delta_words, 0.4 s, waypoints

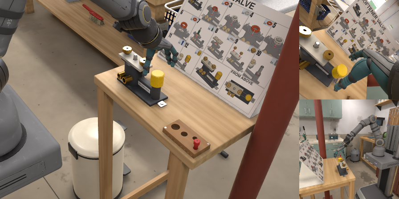R 64 528 825, 0 100 0, 77 0 64, 81, tips 13 -10 103, 19 88 105, 5 88 106. Base. Camera 644, 5 62 79, 100 -7 0

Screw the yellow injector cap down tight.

R down 3 ccw 4 close 15t500513501i501488501m500492500 B500500500
